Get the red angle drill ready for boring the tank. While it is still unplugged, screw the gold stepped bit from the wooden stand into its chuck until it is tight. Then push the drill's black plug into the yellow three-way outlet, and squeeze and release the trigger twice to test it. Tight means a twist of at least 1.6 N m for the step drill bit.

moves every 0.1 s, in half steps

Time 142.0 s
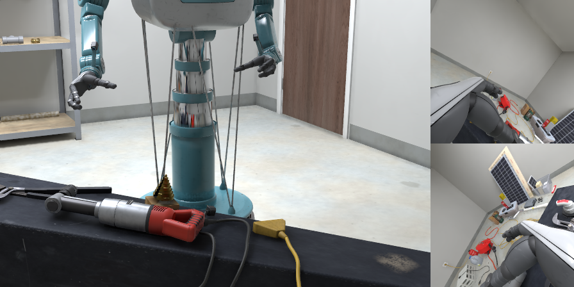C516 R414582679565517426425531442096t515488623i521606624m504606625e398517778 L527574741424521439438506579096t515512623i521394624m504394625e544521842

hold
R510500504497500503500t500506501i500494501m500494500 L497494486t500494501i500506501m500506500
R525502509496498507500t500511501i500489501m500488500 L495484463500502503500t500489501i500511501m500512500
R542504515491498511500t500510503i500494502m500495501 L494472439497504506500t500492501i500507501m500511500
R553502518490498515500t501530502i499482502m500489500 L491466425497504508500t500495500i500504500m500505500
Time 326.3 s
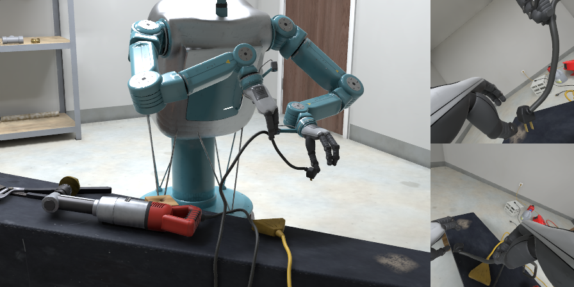C516 R540604656524595520523514404000t512539625i520541622m503553627e455575651 L577629663515582445458556571050t515486624i521421626m504421625e611595760

hold
hold
hold
hold
hold
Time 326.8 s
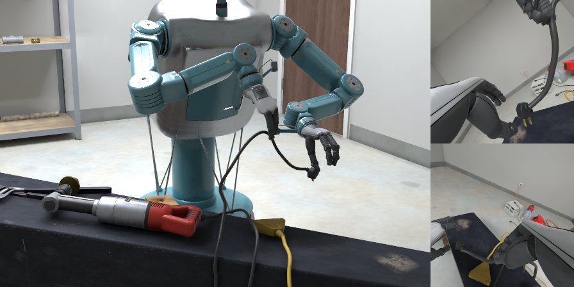C516 R540604656524595520523514404000t512539625i520540622m503553627e455575651 L577629663515582445458556571050t515486624i521421626m504421625e611595759

L501500501
hold
hold
hold
hold
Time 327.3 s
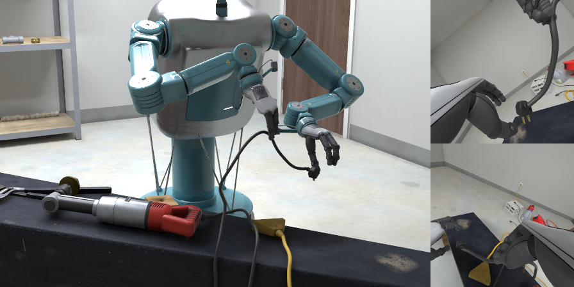C516 R540604656524595520523514404000t512539625i520541622m503553627e455575651 L577629663515582445458556571050t515486624i521421626m504421625e611595760

hold
hold
hold
hold
hold
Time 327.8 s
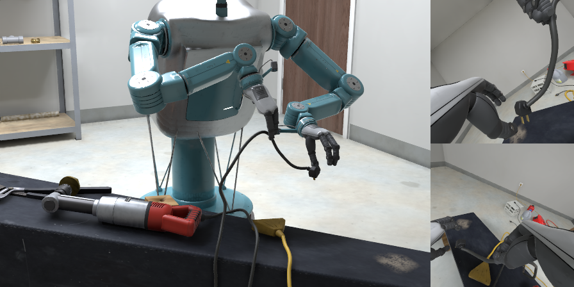C516 R540604656524595520523514404000t512539625i520541622m503553627e455575651 L577629663515582445458556571050t515486624i521421626m504421625e611595760

hold
hold
hold
hold
hold
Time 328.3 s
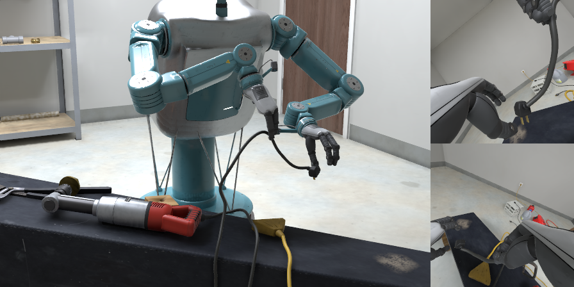C516 R540604656524595520523514404000t512539625i520541622m503553627e455575651 L577629663515582445458556571050t515486624i521421626m504421625e611595760

hold
hold
hold
hold
hold
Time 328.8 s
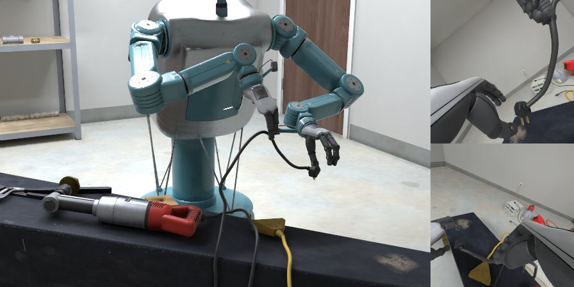C516 R540604656524595520523514404000t512539625i520541622m503553627e455575651 L577629663515582445458556571050t515486624i521421626m504421625e611595760

hold
hold
R504498501 L497500514493492501500t500503500i500497500m500497500
R507496504500502500500 L498502530486486503500
R514494509500504500500 L497506542482480504500t500502500
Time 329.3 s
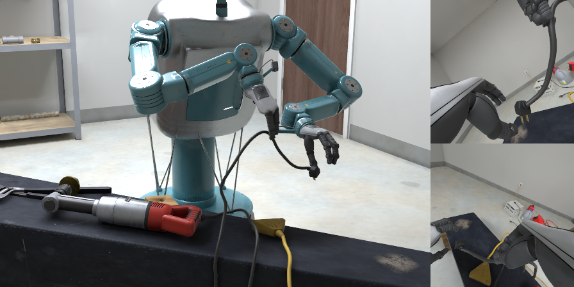C516 R541604656524595520523514404000t512539625i520541622m503553627e455575651 L577630666517579442454559567054t515488624i521419626m504419625e610597762

R520492512500504500500 L498506549477476505500
R524490516500504500500 L496506554474474505500
R529486519500504500500 L496506554474474505500e473528526
R534484520500506500500 L496506554474474505500
R536484523500508500500e549486508 L496506554474474505500
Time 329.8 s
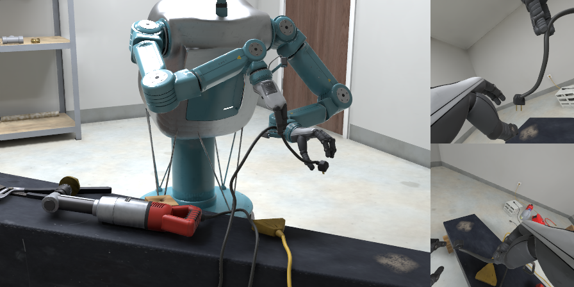C516 R547601660525595519519515403000t512539625i520541622m503553627e464574652 L577630679528567431439568540055t515488624i521418626m504418625e603605770

R538484525500508500500e549476505 L496508554474474505500
R541482525500506500500e548464504 L496506551474474505500
R541482525500506500500e548458506 L498504544474474505500e457528522
R542482526500508500500e547456508 L501502535474474505500e449530525
R539484526500508500500e545456509 L507502518476472504500e446532519
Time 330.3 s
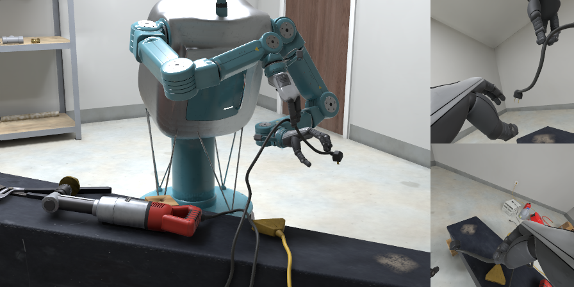C516 R557598666525595518514515402000t513539625i520541622m503553627e477566654 L577631690540553425430570512055t515488624i521418626m504418625e593612776

R538484525500506500500e544458511 L513500502476474504500e445530506
R535484522500506500500e539458512 L514496489476474507500e445526495
R532486519500506500500e535458513 L516494485476474507500e444524488
R527488516e528464512 L517494480474474505500e442522484
R521490513500504500500e522474512 L519494482474474505500e441520479
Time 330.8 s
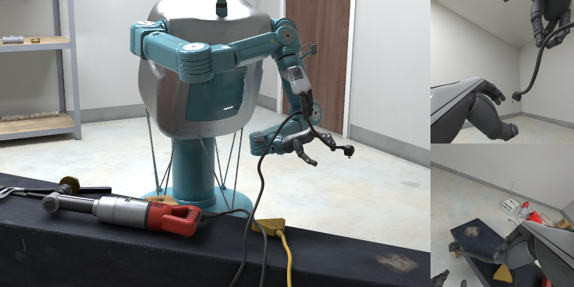C516 R567594672526595517508515401000t512539625i520541622m503553627e487555657 L581630689557537427428565476055t515488624i521418626m504418625e578619775

R515492510e517480509 L517494480474474505500e440516475
R510494507e511482506 L517494480474474505500e442512469
Re504488501 L517494480474474505500e453506460
R501498501i495472478 L519492479474474505500
L519492479476474507500
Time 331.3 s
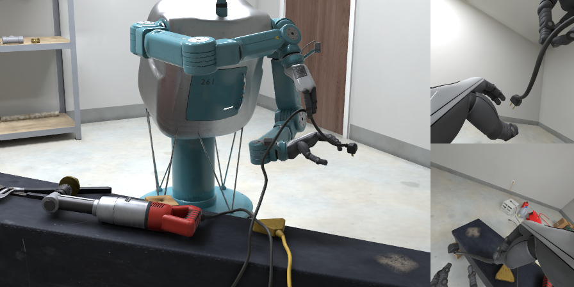C516 R569593673526595516507515401000t512539625i520540622m503553627e489552658 L587628684572524435434552446055t515488624i521418626m504418625e565622766

L519492479476476507500e463496450
L514494483480478505500e460496461
L510496487484484504500e468496467
L507498493491490503500
hold
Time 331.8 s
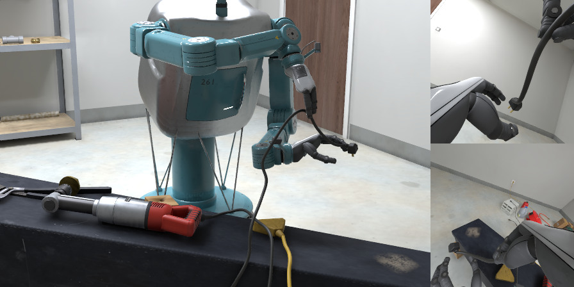C516 R569593673526595516507515401000t512539625i520540622m503553627e489552658 L590626681581517445443540428055t515488624i521418626m504418625e557621756

L500500500500500500500
hold
hold
hold
L507494502500500497500t500496500i500504500m500504500
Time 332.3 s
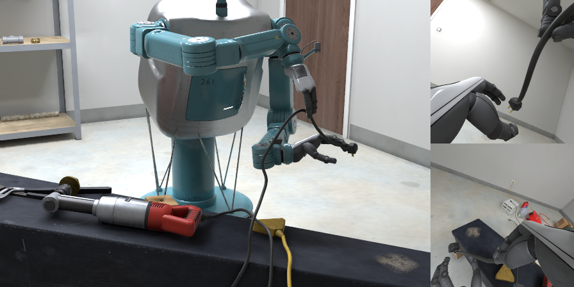C516 R569593673526595516507515401000t512539625i520540622m503553627e489552658 L590626681582517445443539428055t515488624i521418626m504418625e557621756

L513490504499498496500t501485498i500509499
L518488505499498493500t500498500i500502500m500501500
L520486503499498493500t501489499i500508499m500505499
L521488499499498493500t499505501i500498500m500501500
L520490495499498496500
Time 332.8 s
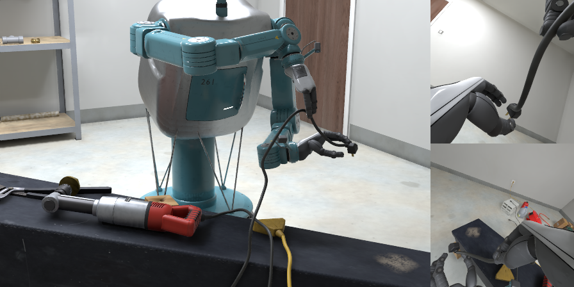C516 R569593673526595516507515401000t512539625i520540622m503553627e489552658 L595623681583512446446542426038t516478624i521426625m504423625e560620756

L517494489500498497500
L516494488t500503500
L513494487500500497500
L510496490
hold
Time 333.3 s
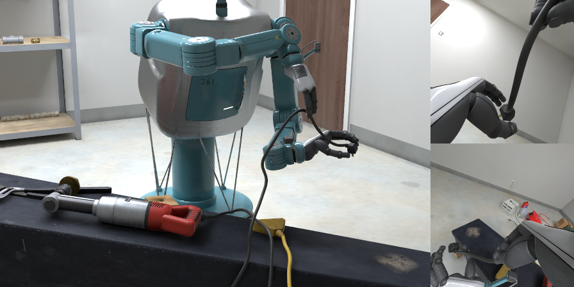C516 R569593673526595516507515401000t512539625i520540622m503553627e489552658 L599621679584510447448543426048t515485624i521422625m504422625e562619754

L501500499
hold
hold
L500498500503498497500t500494500i500505500m500505500
L500496500506498494500
Lm500505500
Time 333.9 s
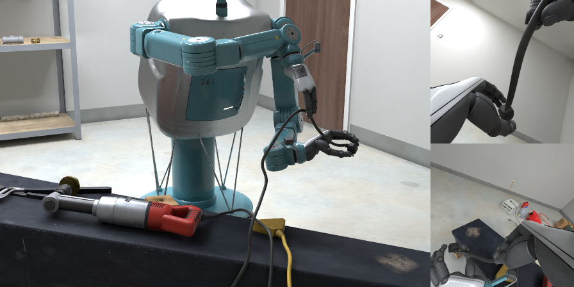C516 R569593673526595516507515401000t512539625i520540622m503553627e489552658 L599621678585510448450546427039t515480624i521426625m504427625e562619753

L501500501504500499500t500496500i500504500m500505500
Lt500496500i500504500m500505500
L499500501500500500500t500496500i500504500m500505500
Lt500496500i500504500m500505500
Lt500496500i500504500m500505500
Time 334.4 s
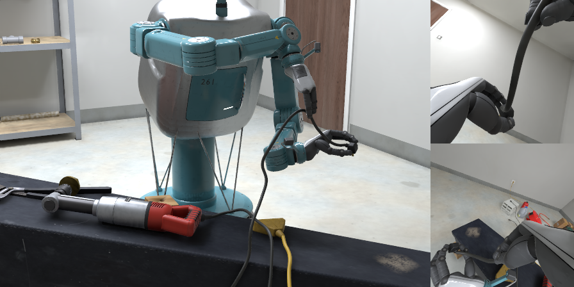C516 R569593673526595516507515401000t512539625i520540622m503553627e489552658 L599621679585510448450547427027t515475625i521432625m505434625e562619753

Lt500495500i500504500m500505500
Lt500500499i500504500m499500500
Li500504501
Lt501488497i500505498m500504498
Lt503466488i499518493m501512496
